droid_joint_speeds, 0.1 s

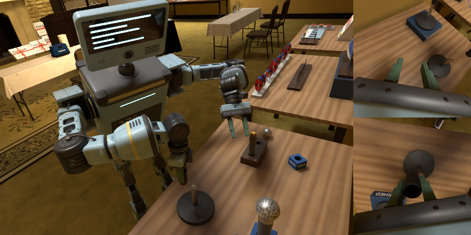R joints 119 16 -88 88 -86 93 -149, 504 -28 999, 0 0 -100, -66 75 0, 34. L joints 104 70 -71 127 -109 59 31, 518 246 1049, 61 -36 -71, -50 -87 0, 41. Torso joints 428. Base. Camera 1002 -315 1600, -73 43 -53, 56 82 -11

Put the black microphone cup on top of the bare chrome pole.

[-0.05, -0.29, -0.08, -0.35, 0.00, -0.11, -0.29, 0.74, 0.00, -0.02, 0.00, -0.01, -0.01, 0.01, 0.01, 0.63, 0.000, 0.000, 0.000, 0.00]
